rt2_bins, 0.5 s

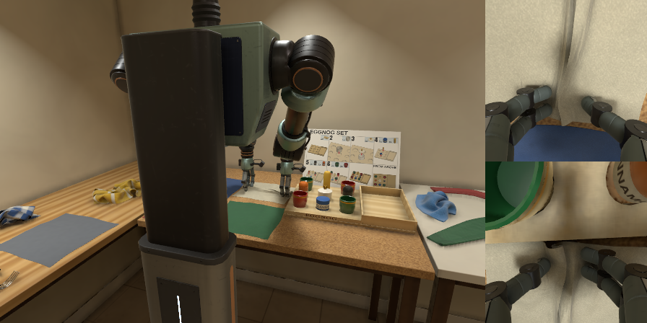R 590 -101 17, 0 0 -100, -100 2 0, 34, tips 0 -27 145, 12 24 146, -12 25 146. L 610 91 17, 0 0 -100, -100 2 0, 33, tips 0 26 146, 12 -24 146, -12 -23 146. Base. Camera -604 -308 510, 91 32 -28, 32 -95 -2

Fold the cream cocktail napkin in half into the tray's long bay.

0 128 128 128 128 128 128 211 128 135 129 128 123 129 128 125 128 128 128 128 128 128 128 217 128 120 129 128 134 128 128 135 127 128 128 128
